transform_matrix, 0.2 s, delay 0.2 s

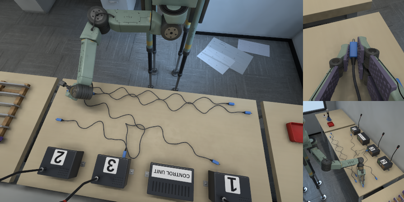R 579 -557 778, -24 -74 -62, -95 31 0, 13. Base. Camera 867 -8 1495, -37 -7 -93, -13 99 -2
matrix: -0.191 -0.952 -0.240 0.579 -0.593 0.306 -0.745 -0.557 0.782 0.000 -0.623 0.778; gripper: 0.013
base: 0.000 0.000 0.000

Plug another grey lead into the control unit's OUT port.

matrix: -0.098 -0.988 -0.118 0.592 -0.623 0.153 -0.767 -0.524 0.776 -0.001 -0.630 0.826; gripper: 0.000
